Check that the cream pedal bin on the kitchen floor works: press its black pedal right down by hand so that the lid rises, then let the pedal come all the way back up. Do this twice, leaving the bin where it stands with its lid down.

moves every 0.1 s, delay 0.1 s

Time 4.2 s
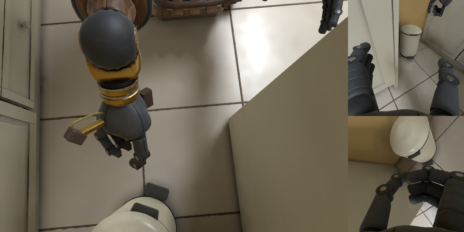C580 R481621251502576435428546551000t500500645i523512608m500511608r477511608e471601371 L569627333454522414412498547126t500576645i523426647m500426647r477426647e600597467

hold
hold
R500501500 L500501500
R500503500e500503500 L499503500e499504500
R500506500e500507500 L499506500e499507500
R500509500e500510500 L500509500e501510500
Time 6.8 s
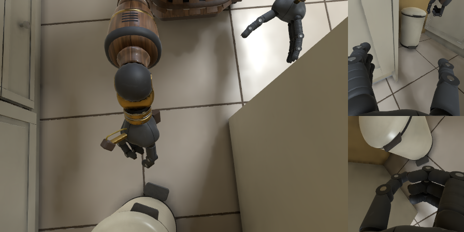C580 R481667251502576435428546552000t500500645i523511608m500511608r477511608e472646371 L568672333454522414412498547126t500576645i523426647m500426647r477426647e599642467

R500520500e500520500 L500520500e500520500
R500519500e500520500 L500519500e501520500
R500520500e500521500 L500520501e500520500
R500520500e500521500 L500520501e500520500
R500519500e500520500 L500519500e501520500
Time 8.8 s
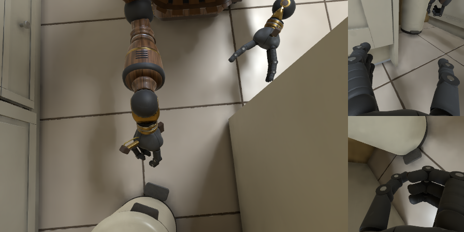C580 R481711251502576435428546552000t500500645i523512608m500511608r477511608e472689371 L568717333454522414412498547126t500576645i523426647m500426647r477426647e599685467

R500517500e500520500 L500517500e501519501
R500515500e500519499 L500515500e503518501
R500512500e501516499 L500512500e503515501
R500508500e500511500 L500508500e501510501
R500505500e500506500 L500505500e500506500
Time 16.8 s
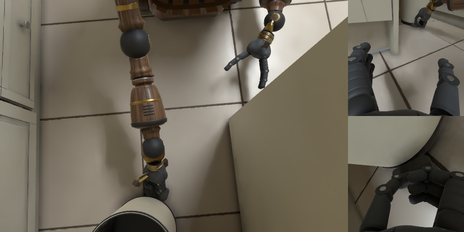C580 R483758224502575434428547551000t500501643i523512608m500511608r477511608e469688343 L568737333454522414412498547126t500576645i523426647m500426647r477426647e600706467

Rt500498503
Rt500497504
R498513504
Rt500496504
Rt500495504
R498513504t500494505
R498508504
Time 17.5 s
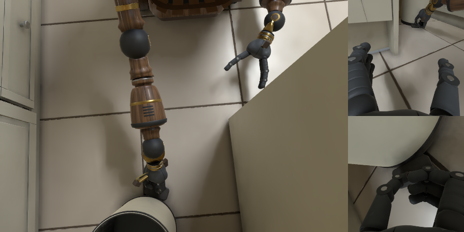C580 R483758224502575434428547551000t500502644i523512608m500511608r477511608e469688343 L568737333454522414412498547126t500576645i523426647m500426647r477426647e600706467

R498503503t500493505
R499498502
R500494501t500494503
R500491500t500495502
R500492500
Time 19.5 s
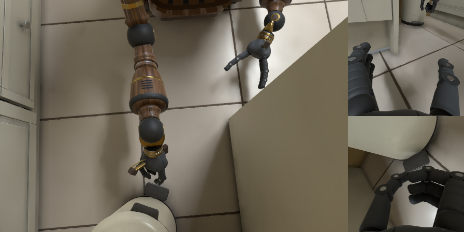C580 R484727237502576435428546551000t500499645i523512608m500511608r477511608e472702358 L568737333454522414412498547126t500576645i523426647m500426647r477426647e600706467

R503474522
R503479518
R503485514
R501492508
hold
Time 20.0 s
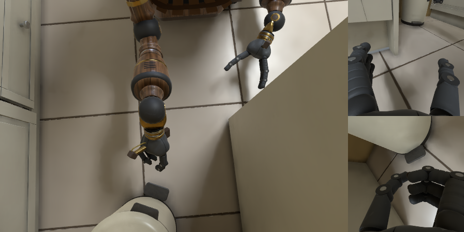C580 R486715248502576435428546551000t500499645i523512608m500511608r477511608e477705364 L568737333454522414412498547126t500576645i523426647m500426647r477426647e600706467

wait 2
Ri500500501r500500501
R500499500t500490504i500503512m500503511r500503512
Rt500465508i500520531m500520531r500520531
Rt500441504i500546537m500546537r500546537
Rt500439497i500555524m500555524r500555524
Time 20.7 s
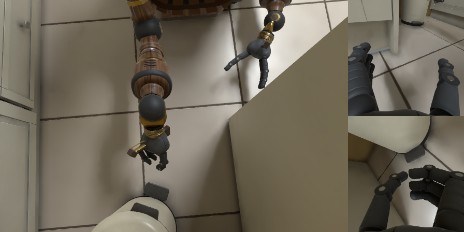C580 R486714249502576435428546552009t500489649i523516623m500516623r477516623e477705364 L568737333454522414412498547126t500576645i523426647m500426647r477426647e600706467

Rt500454492i500538508m500539508r500538508
Rt500472492i500517500r500517500
Ri500508499m500509499r500508499
Ri500505499r500505499
Rt500498499
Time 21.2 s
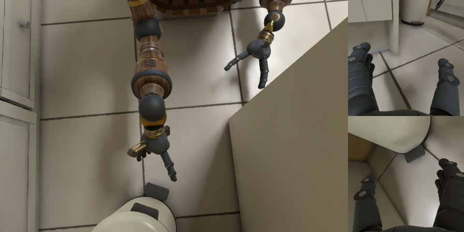C580 R486714249502576435428546552126t500426646i523571647m500571647r477571647e477705364 L568737333454522414412498547126t500576645i523426647m500426647r477426647e600706467

hold
hold
hold
hold
hold
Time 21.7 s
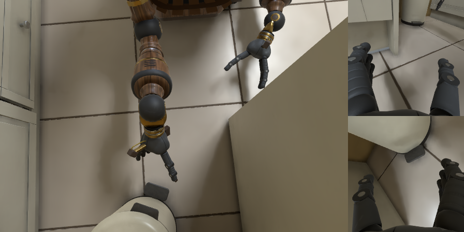C580 R486714249502576435428546552126t500424645i523573647m500574647r477573647e477705364 L568737333454522414412498547126t500576645i523426647m500426647r477426647e600706467

hold
hold
hold
hold
hold
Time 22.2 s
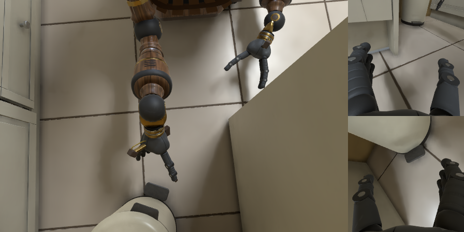C580 R486714249502576435428546552126t500424645i523573647m500574647r477573647e477705364 L568737333454522414412498547126t500576645i523426647m500426647r477426647e600706467

done
